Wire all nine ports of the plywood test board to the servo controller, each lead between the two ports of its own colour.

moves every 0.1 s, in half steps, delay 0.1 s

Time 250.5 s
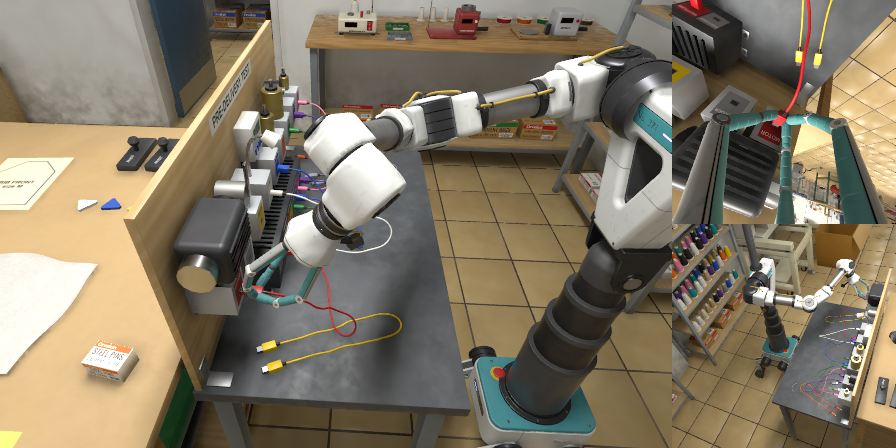C540 R469631363441581508490503401010t500484699i504508697m495508697e549590437

R496498500t500522492i484485491m516484491
Rt500524491i481484489m519483489
Rt500527490i478482488m522481488
hold
Rt500530488i475480485m526479485
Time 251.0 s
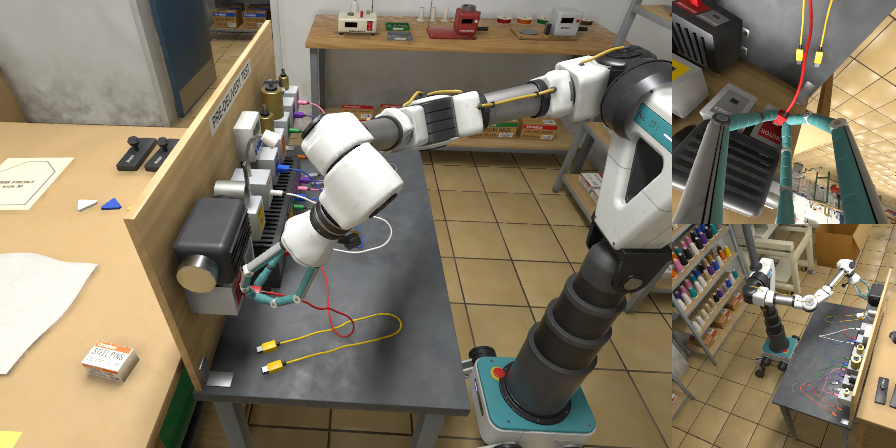C540 R469631363441581508490502401010t500484699i504508697m496508697e549590437

R491500500t500532487i472478483m528477483
R487500499t500533486i471478482m529477482
R481500502
R481500502
R483498501
Rm530477482
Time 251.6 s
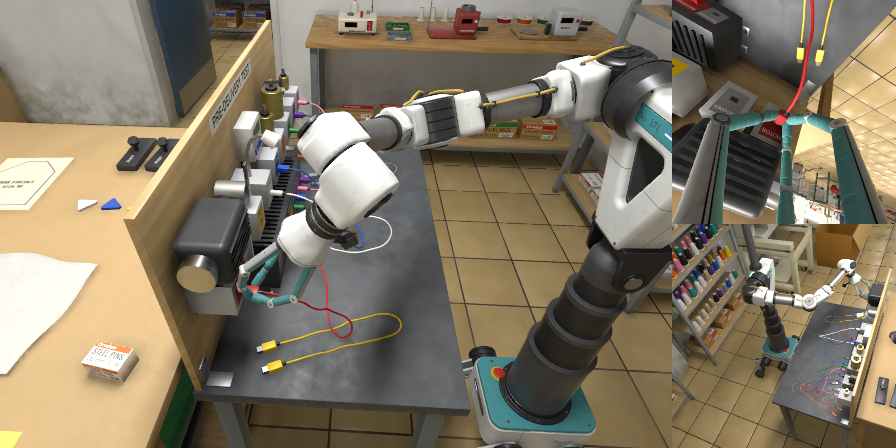C540 R467631363442581508490502401009t500484699i504508697m496508697e549590436

hold
hold
R497500499t500530488i474480484m526479484
R505500498t500521492i482485490m518485490
R505500498t500507498i494495497m506495497
R505498498t500499500i501500500m500501500
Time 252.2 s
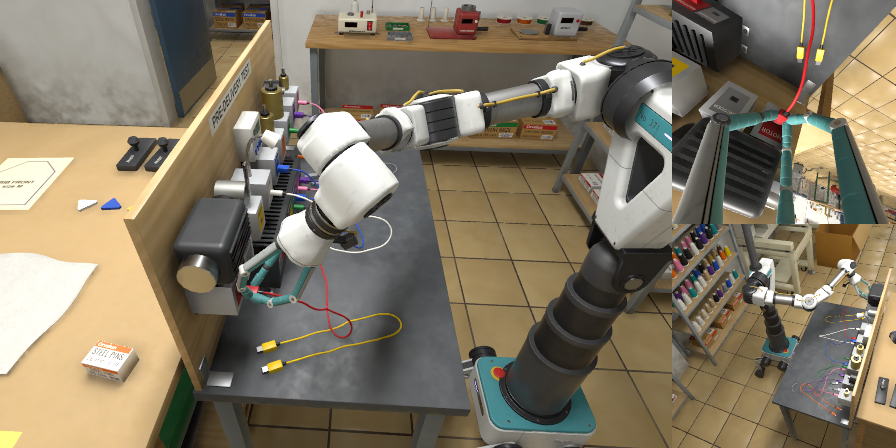C540 R467631363441581508489502401009t500484699i504508697m497507697e549590436

Ri501501500m500501500
Rt500499500i501501500m499501500
Rt500499500i502501500m499501500
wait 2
R504498498499500498500
R508498499497498488500
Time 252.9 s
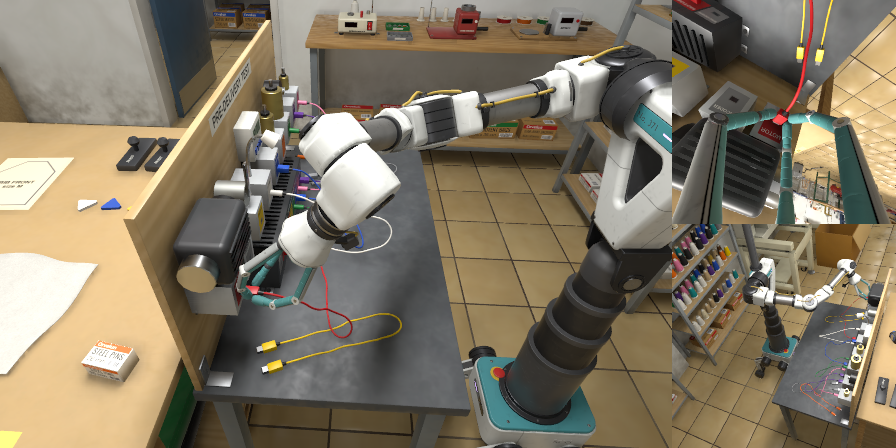C540 R468631363441580508490502401016t500480699i508510697m494509697e549590436

R512498501496494477500
R516498502495492469500i503500500m497501500
R516498502495492469500t500501500i504501501m495501501
R513498499495496478500t500502500
Rm498500500
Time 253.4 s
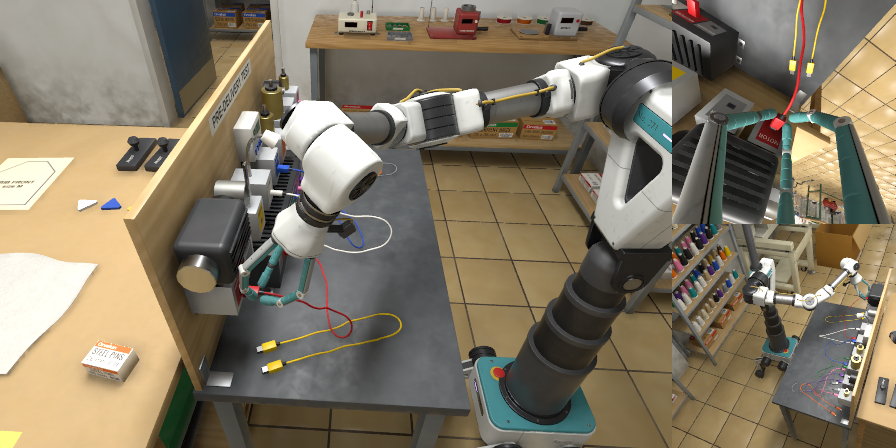C540 R471632363455589504494501400019t500480699i510510698m491510698e549588435

Ri502500500m498500500
Rt500502500i502497501m498497501
Rt500504500i500496501m500496501
Rt500504500i499497501m501497501
Rt500504500i497498500m503497500
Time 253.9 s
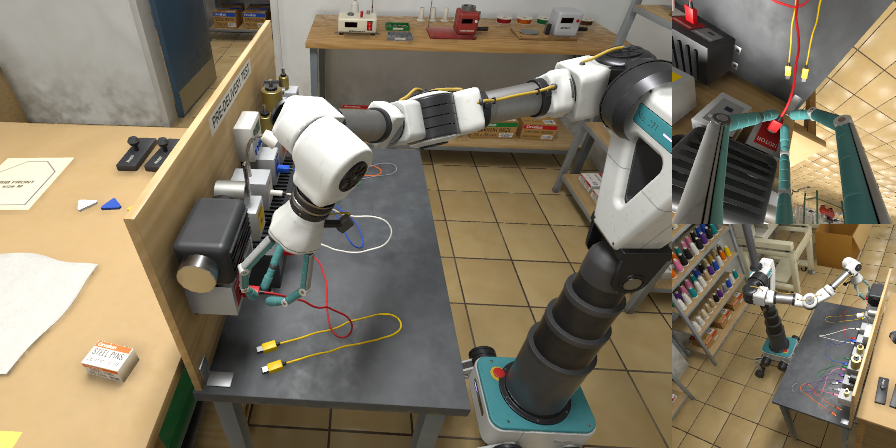C540 R472632363459591502494500400018t500484699i513508699m488508699e549588435

Rt500499500i496498500m499500500
Rt500499500i496498500
Ri497498500
Ri496498500
Ri497498500
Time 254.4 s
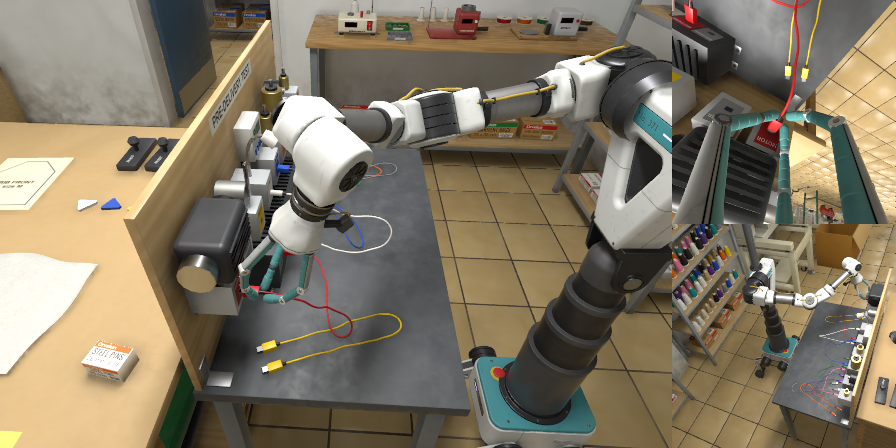C540 R472632363459591502494500400014t500485699i508505699m488508699e549588435

Ri497498500
Ri496498500
Rt500505499i495497498m506496498
Rt500511496i490494494m513492495
Rt500514495i486491492m517489493
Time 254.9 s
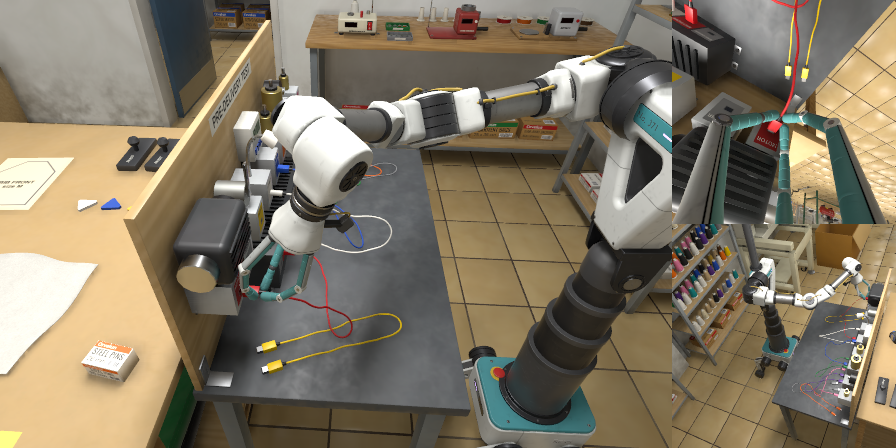C540 R472632363459591502494500400008t500486699i502502699m489508699e549588435

Rt500513495
hold
hold
R497494497t500512496i489493495m511490495
R490492498i488492494m512489494
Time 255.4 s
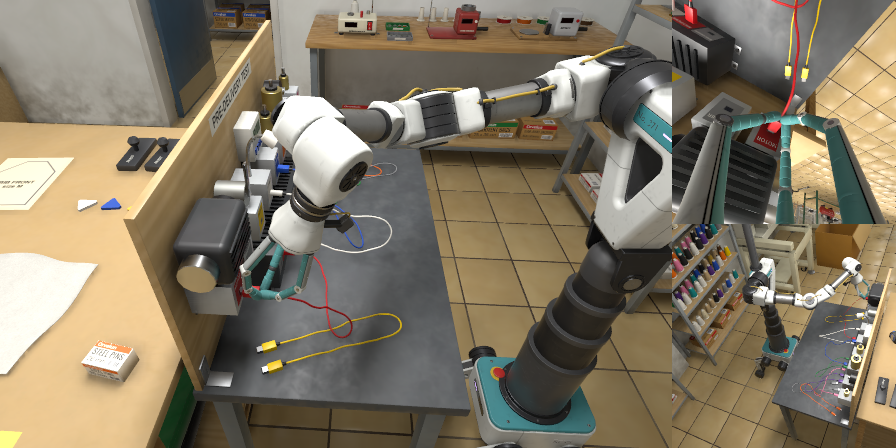C540 R472632363459591502494500400002t500488698i500501697m494507698e549588435

R483490497t500513496
R479492498t500515495i484490492m514488493
R474496501t500517494i482489490m517487491
R470496502501500502500t500519493i480488489m519485490e500476489
R470496502
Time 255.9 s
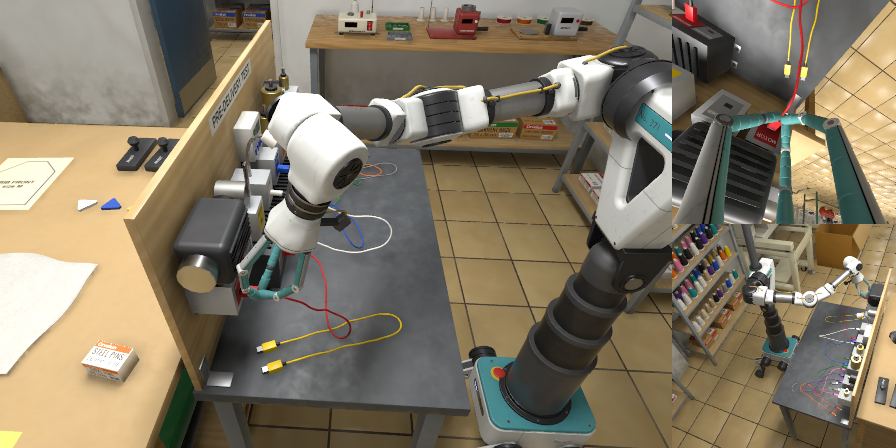C540 R471631362460592502494500400000t500489698i500501697m495507697e549586432

Ri478488488
hold
hold
R489498500
R500498500
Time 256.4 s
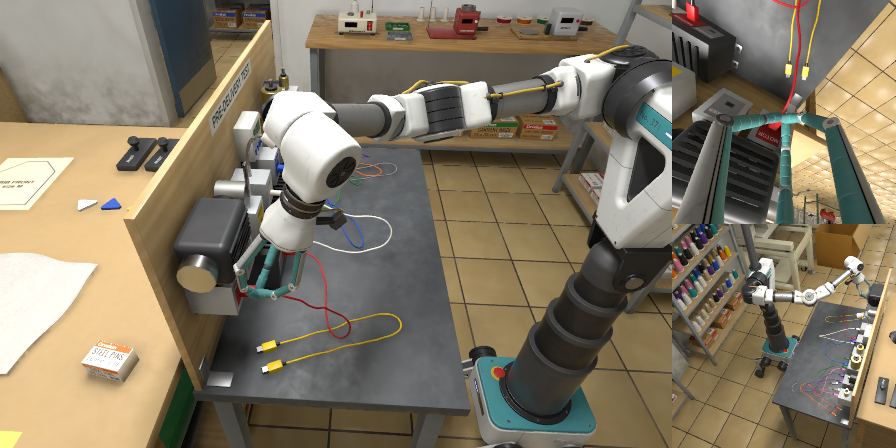C540 R470631363461592502494500400000t500490697i501500698m497506697e549583431

R509500500
R515500500
R517500499
Rt500510497i485492493m510490495
Rt500507499i492496497m505492497
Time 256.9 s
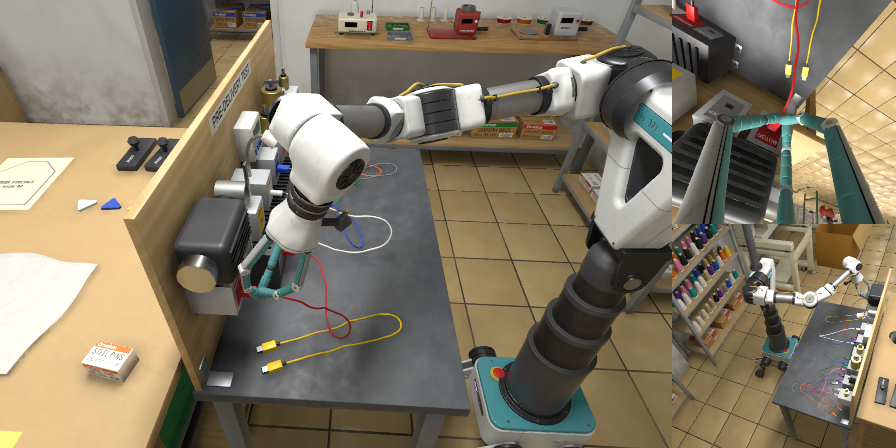C540 R471631363459591502494500400000t500491697i498498696m498507697e548585434

Rt500508498i492496496m507491496
Rt500500502i502502503m498496502
Rt500502501i504503503
Ri505503503
Rt500502500i507505501m498497500
Rt500495500i511506500m495501499
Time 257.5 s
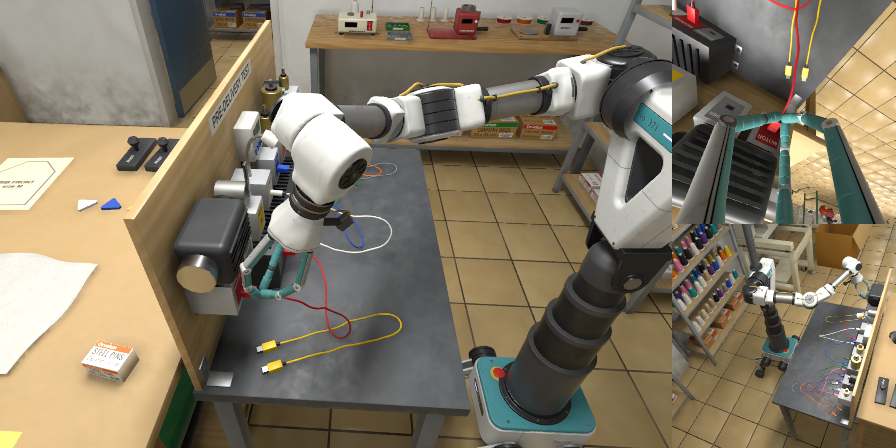C540 R471631363459591502495500400002t500490700i503501700m493506700e548585435

Rt500492500i510506500m493503500
Rt500491500m492503500
Rt500497500i503502500m494502500
Rt500501500m498500500
Rm501500500
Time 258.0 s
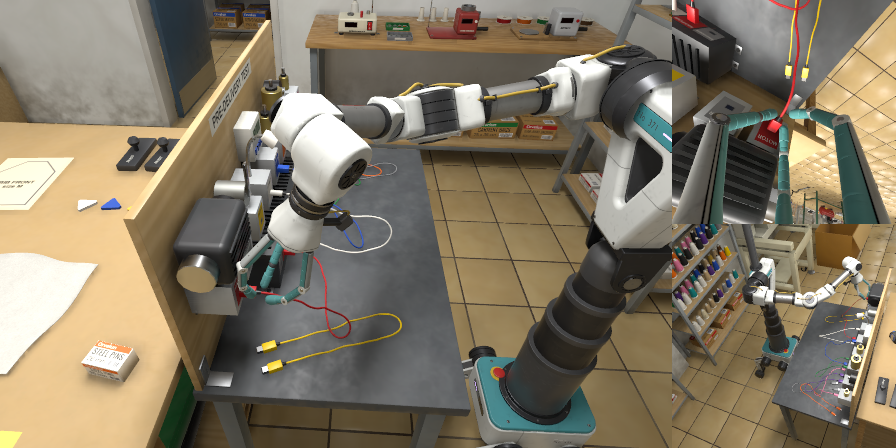C540 R471631363459591502495500400022t500482700i514508700m484509699e548585435

R514486498
R531472495t500499500i501501500m500501500
R549466482499494503500t500494500i505503500m495503500
R560472462500488504500
R561494446500480509500
R555516433499472512500
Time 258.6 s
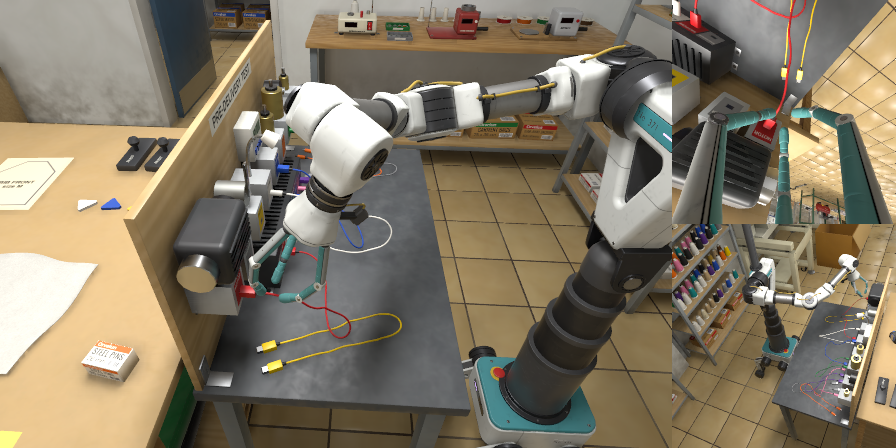C540 R478627360458591500498499400030t500478700i518510700m482511700e548585437

R544544436498470514500
R531566447497470512500
R516586468499474512500
R501598488498478510500
R495604502500478509500
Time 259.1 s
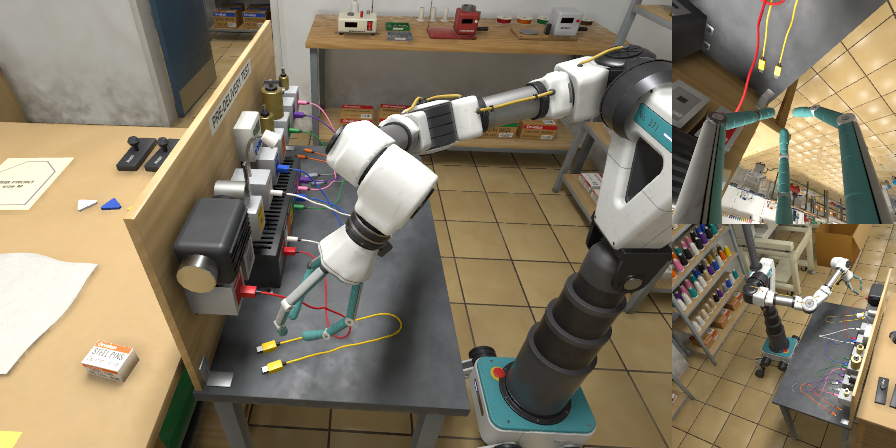C540 R486637347450586490519499402032t500478700i519511700m481511700e550594438

R490606511500480509500
R487600519499480507500
R481590531499484507500
R474572545498488505500
R472554554
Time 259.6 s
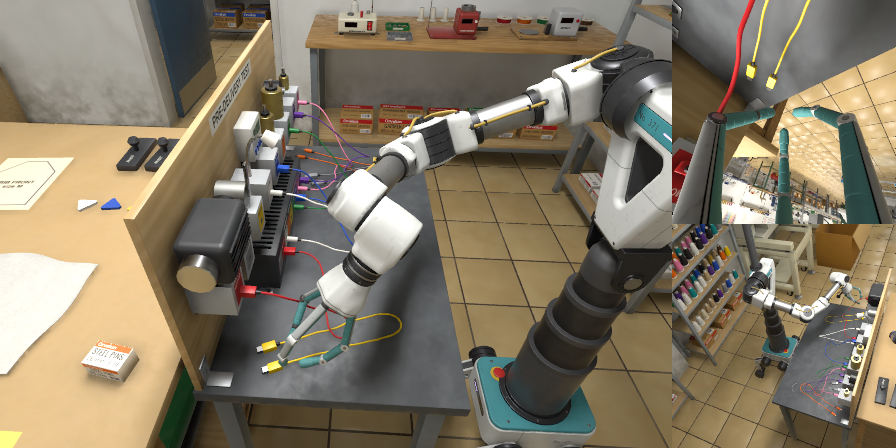C540 R483659350447583481533500406032t500478700i519511700m481511700e553608447

R468534561
R466522566
R467516563
R471512557
R482508537
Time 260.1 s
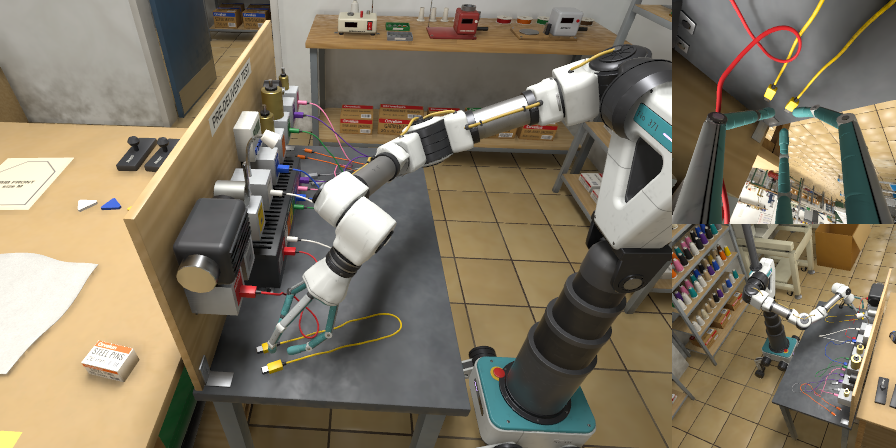C540 R476668364447582479536500407032t500478700i519511700m481511700e555612458

R492502517
hold
hold
R502498499
hold
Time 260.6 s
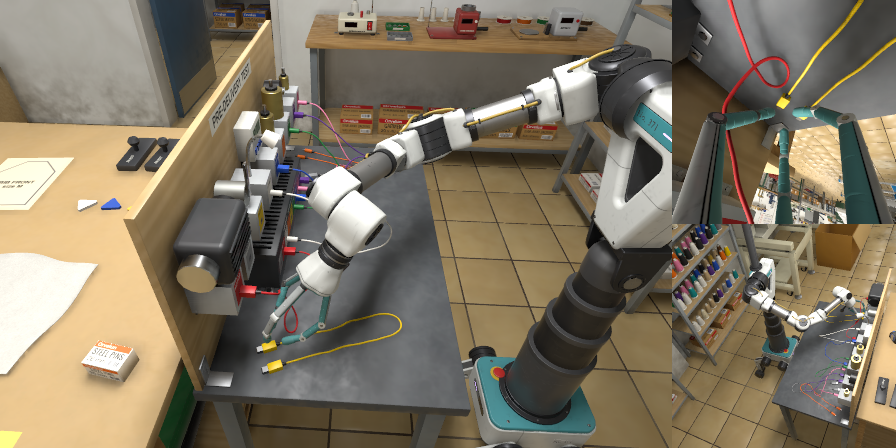C540 R473669369447582479536500407032t500478700i519511700m481511700e556612462

hold
R495514498t500499500i501501500m499500500
R488530499
R488542499t500499500
R493540499
